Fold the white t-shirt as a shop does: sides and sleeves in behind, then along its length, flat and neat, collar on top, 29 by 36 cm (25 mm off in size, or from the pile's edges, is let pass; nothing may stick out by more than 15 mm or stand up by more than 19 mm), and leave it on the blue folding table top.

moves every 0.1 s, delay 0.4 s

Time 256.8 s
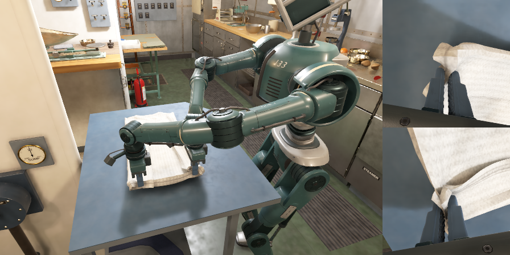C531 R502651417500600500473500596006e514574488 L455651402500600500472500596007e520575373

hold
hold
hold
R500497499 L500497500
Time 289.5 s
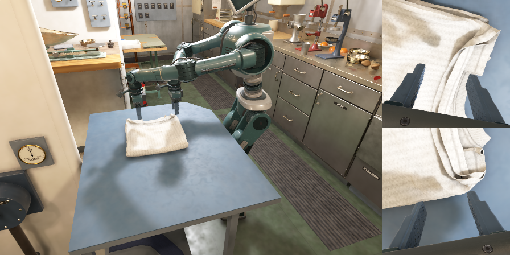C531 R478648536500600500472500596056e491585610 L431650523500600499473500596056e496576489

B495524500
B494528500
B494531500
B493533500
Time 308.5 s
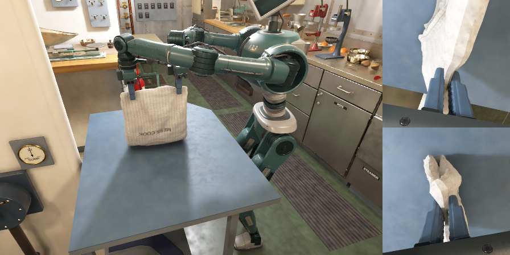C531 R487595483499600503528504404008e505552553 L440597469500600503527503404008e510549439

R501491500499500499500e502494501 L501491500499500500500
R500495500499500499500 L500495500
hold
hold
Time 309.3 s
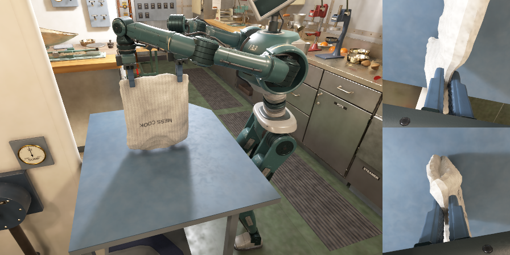C531 R487584483500600500528500404008e506545554 L441586470500600500528500404008e510545443

hold
hold
hold
hold
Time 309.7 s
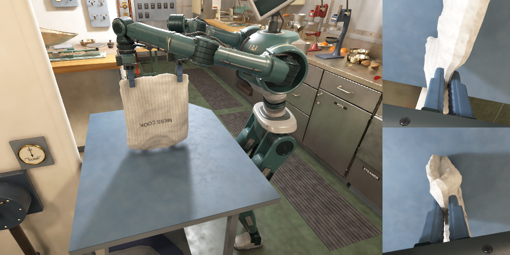C531 R487584483500600500528500404008e506545554 L441586470500600500528500404008e510545443

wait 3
R501496500 L501496500
R502491501 L502491501
R503486502500499500500 L504486501500499500500
R504484503e504487503 L505483501
R505484504500499500500e505482505 L506482501500499500500
R507486505500498500500 L508485501500498500500
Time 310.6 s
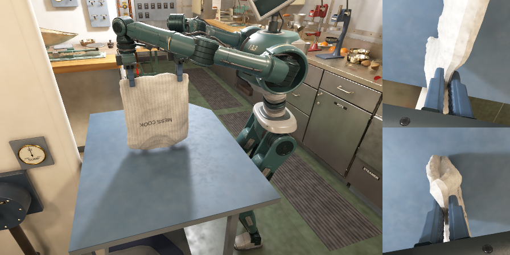C531 R488583483500600500528500404008e507544554 L442585470501600500528500404008e510544443

R507490507500495500500 L509490501500495500500
R508495508500492500500 L510495501500492500500
R508497510500491500500 L512497501500491500500
R508498511500491500500e501494514 L513497500500491500500
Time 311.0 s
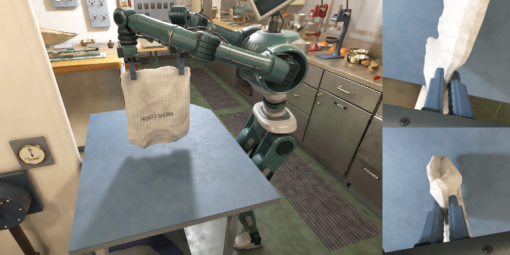C531 R490576485500600500530500405008e508538556 L444577470500600500530500405008e511540442

R508498513500491500500e503490516 L514497499500490500500
R508498514500490500500e501494516 L515498500500490500500
R508498515500490499500e499499516 L516499500500491499500
R508499516500491499500e499500517 L517499500500491499500
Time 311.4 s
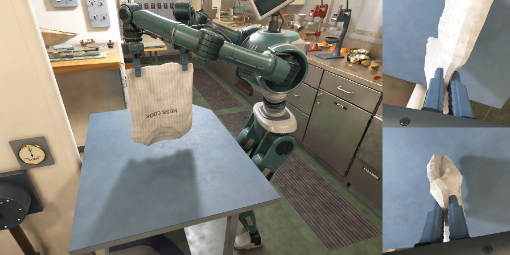C531 R493574489499600500542500409008e508537561 L449576471500600500542500409008e514539435

R507499516500491500500 L517498500500491500500
R507499515500490500500 L517498500500490500500
R508499515500490500500 L517499500500490499500
R507499515500491500500 L517500501500491499500
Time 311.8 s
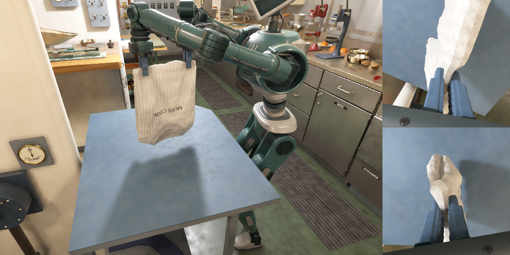C531 R497574496500600500555500416008e508535568 L456575471500600500555500416008e517538429

R506500515500491499500e503496515 L517499501499491500500
R507500514500491499500e506491515 L517499502500491500500
R507499513500490500500 L517499502500490500500
R506499513500490500500 L517500503500490500500
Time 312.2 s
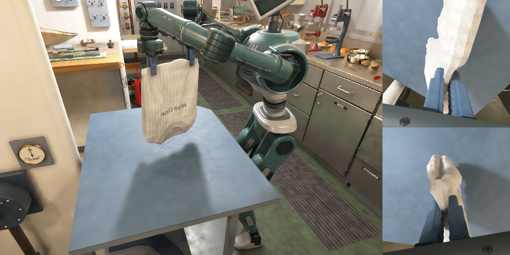C531 R500573503499600500566500425008e508536576 L464575471500600500566500425008e520537423

R505500513500491500500 L517500503500491499500e508494492
R506500513500491500500 L517500504500491499500
R506500513500490500500 L518500504500490500500
R505500513500490500500 L519499504500490500500
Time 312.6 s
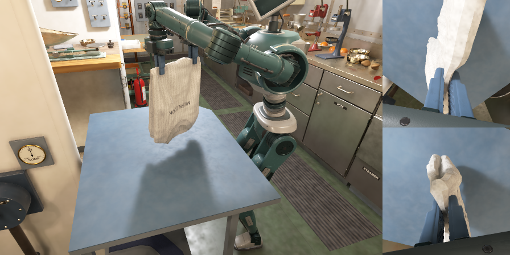C531 R503573509500600500576500436008e510534582 L472575472500600500576500435008e523536419

R505500513501491500500 L519499504500491500500
R506500513501491500500 L518500505500491500500
R505499512500490499500 L518500505500490499500
R505500512500490499500e506497513 L519500505500490499500
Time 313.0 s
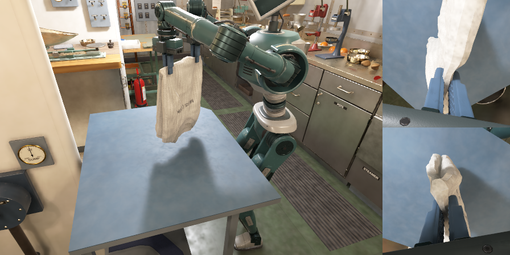C531 R505573515499600500585500447008e510535588 L480575474500600500585500447008e526534416

R505500512500491500500e509491514 L519500505500491500500
R505499512500491500500e507495513 L519499506500491500500
R505499512500490500500 L519499506501490500500
R505500511500490500500 L519501506500490500500
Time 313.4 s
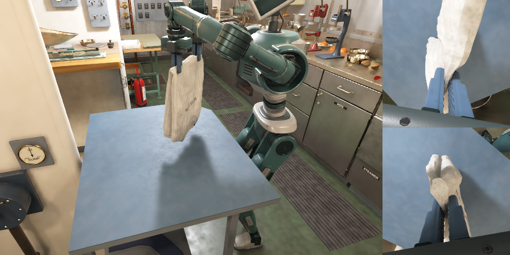C531 R507573520500600500592500460008e512536593 L488575476500600499592500460008e528532414

R505501510500491500500 L519500506500491499500
R505500511500491500500 L519500507500491499500
R505500511500490500500 L519500508500490500500
R504500510500490500500 L520501508500490500500
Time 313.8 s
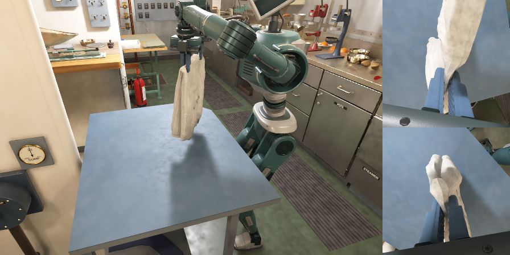C531 R509573526500600500596500473008e514535599 L497575479500600500596500473007e530530412

R504500510500491500500 L520500508500491500500
R505500510500491500500 L520500508500491500500
R504501509500491500500e505500508 L518501507500492500500
R503501507500493500500e506496507 L515501506501493499500
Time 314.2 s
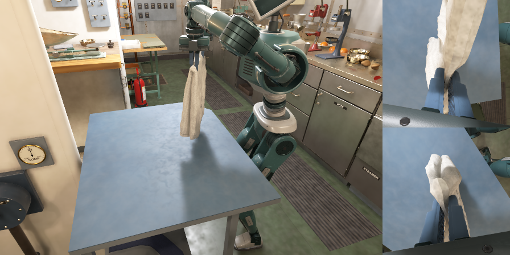C531 R511573530499600500599500488008e515537603 L505575483500600499599500487007e532528413

R503500505501495500500e505495505 L511500505501494499500
R502500503500496500500e505495504 L508500503500496500500
L504500502500498500500
R500500501
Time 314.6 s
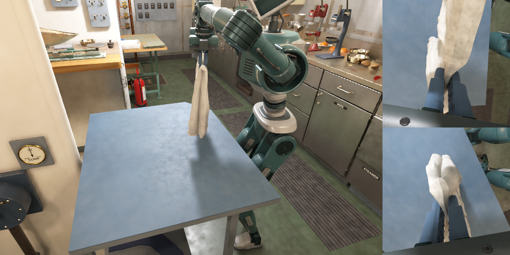C531 R513574534499600500600501500008e517538607 L513575486500600500600500499007e533525414

L500500500500499500500
hold
hold
hold
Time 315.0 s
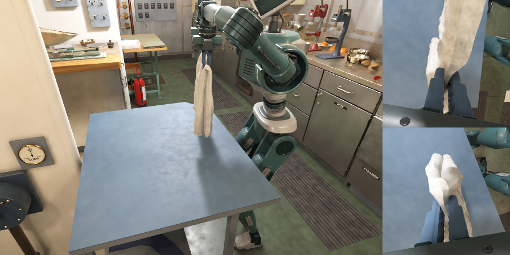C531 R514574535499600500600501503008e518536608 L515575487500600500600500503007e534524414

B500500509
B500500526
B500500543
B500500554
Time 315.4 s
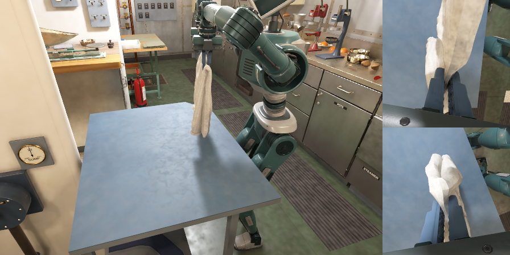C531 R514574535499600500600501503008e518536608 L515575487500600500600500503007e534524414

B500500558
B500500553
B500499540
R500499500500499500500 B500499524
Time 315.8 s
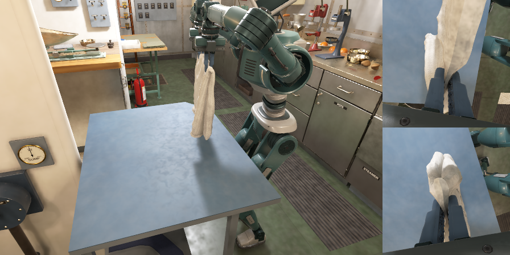C531 R512574526500600500599500515007e508536599 L519575478500600500599500515007e546524408

hold
R500500501
hold
hold
